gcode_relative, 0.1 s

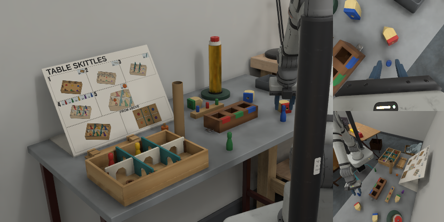R 559 -277 59, 35 -21 -91, -51 -86 0, 38. Camera -613 614 641, 87 -33 -38, -37 -93 -5

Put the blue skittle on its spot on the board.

G91 G1 X0.1 Y-0.3 Z-0.4
